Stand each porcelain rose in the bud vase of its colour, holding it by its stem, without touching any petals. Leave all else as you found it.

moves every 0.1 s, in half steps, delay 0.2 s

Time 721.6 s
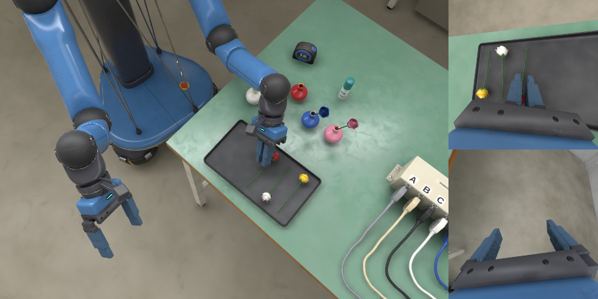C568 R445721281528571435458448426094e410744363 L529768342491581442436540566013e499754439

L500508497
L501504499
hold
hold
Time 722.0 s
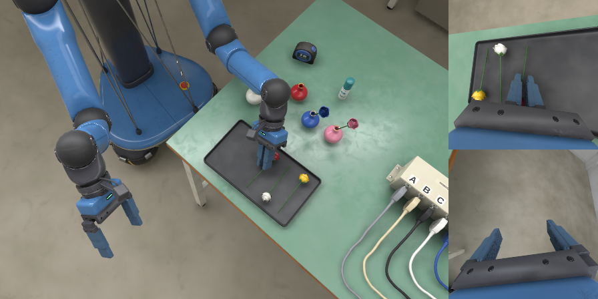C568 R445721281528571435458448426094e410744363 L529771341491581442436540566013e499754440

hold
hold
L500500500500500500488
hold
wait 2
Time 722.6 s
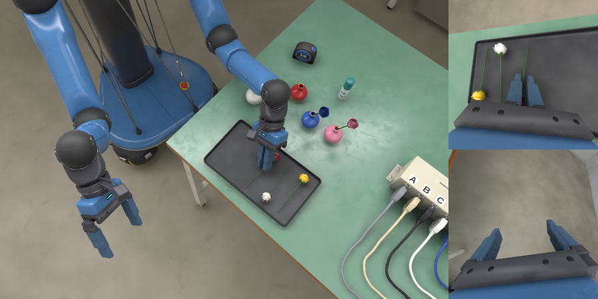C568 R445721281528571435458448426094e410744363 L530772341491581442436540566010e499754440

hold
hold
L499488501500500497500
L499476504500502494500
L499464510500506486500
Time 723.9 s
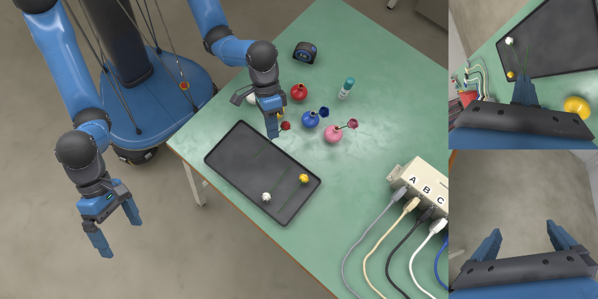C568 R445721281528571435458448426094e410744363 L536748358520578441485562577002e496758442

L551464588516522451500
L551470591519520453500
L549474592521520453500
L548480593526520452500
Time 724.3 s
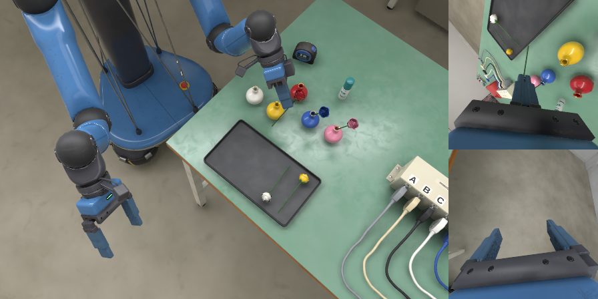C568 R445721281528571435458448426094e410744363 L546740377539573444522552582002e498762447

L546482592528520455500
L541490581530518459500
L532500567530516465500
L522508543526514477500
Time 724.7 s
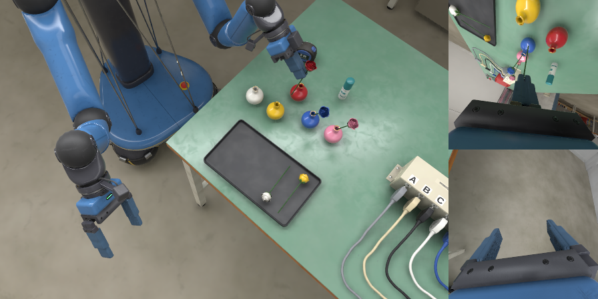C568 R445721281528571435458448426094e410744363 L556735397555567450548524584002e501766455

L513512521520510486500
hold
L501502501504502499500
hold
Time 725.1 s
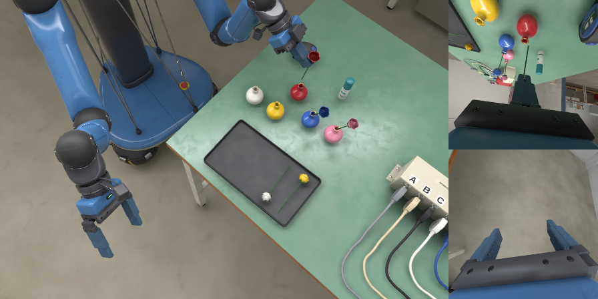C568 R445721281528571435458448426094e410744363 L560737405561566456558501581002e500769459

hold
L499504490497500497500
L496508482494500494500
L494510486
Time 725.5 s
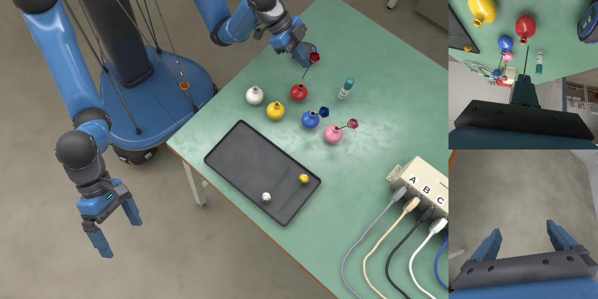C568 R445721281528571435458448426094e410744363 L561737405561566456559500581002e500769459

L497510494497498497500
L501514499
L500520500
L499526501501502501500
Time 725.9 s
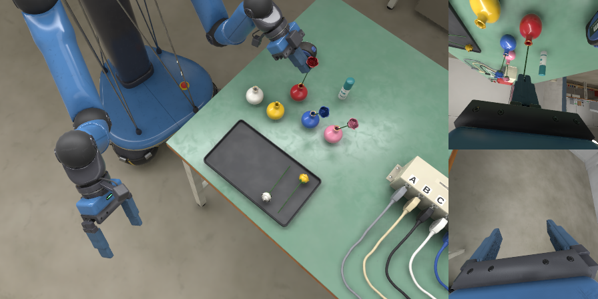C568 R445721281528571435458448426094e410744363 L560740402563563455558500581002e497771460

L500530500501502504500
L501536499504500507500
L503536497508500511500
L503534497511500514500
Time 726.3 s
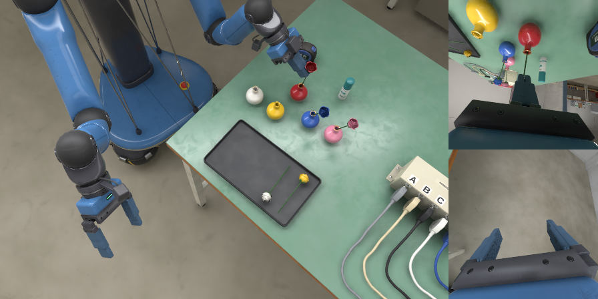C568 R445721281528571435458448426094e410744363 L560746402561565455559501581002e495774463

L501528499511500514500
L500520500510500513500
L500514503507500510500
hold
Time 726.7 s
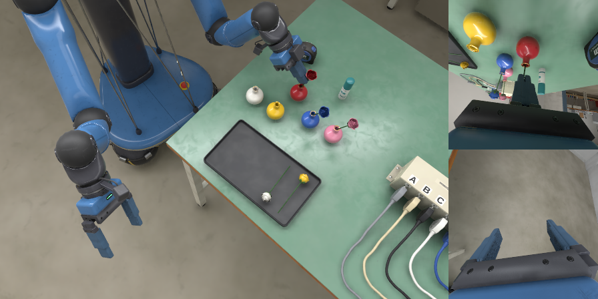C568 R445721281528571435458448426094e410744363 L560754401554574460559500581002e496773463

L500500500
hold
hold
L500500500500500500516
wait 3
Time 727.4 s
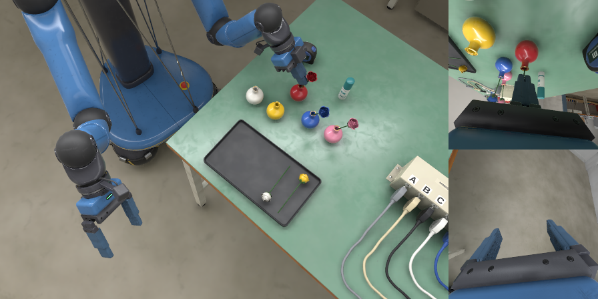C568 R445721281528571435458448426094e410744363 L561755402552577462559500581002e497772462

hold
hold
hold
hold
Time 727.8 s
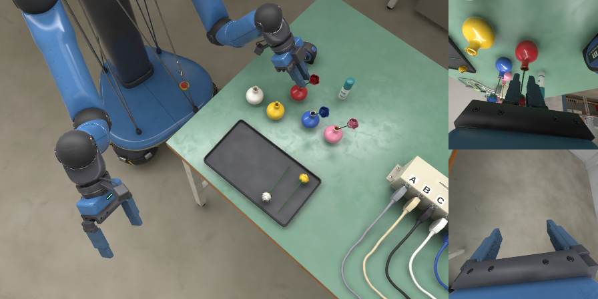C568 R445721281528571435458448426094e410744363 L561755402552577462559500581018e497772462

L490496507500500500492
L479494513499498501500
L463492514493494501500
L448488507484486504500
L435484480472476514500
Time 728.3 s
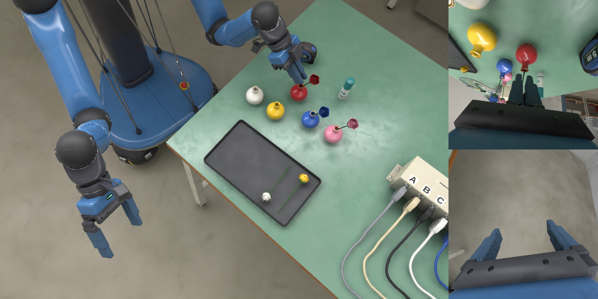C568 R445721281528571435458448426094e410744363 L557754403552576462558502582009e497773463

L431480447462468524500
L448486422462466532500
L469492404467470535500
L483494395473474535500
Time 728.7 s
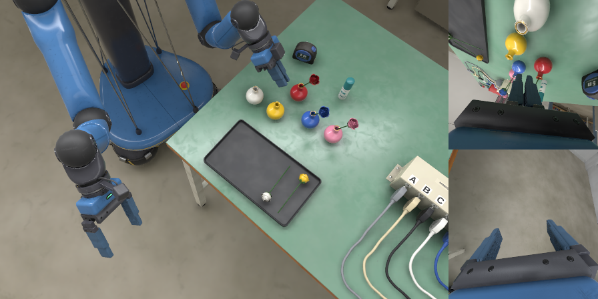C568 R445721281528571435458448426094e410744363 L543751396551573454538528588009e490774461

L492496395476474535500
L496498397479474535500
L500502395479474535500
L505506397479474535500
